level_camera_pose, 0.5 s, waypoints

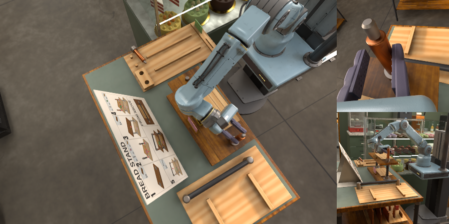R 184 605 107, 75 21 -63, -65 1 -76, 32. Base. Camera 853, -5 95 32, 100 5 0
R546651277575521437435501424032 B500500500

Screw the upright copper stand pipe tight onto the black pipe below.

R541646280565554446449478417032
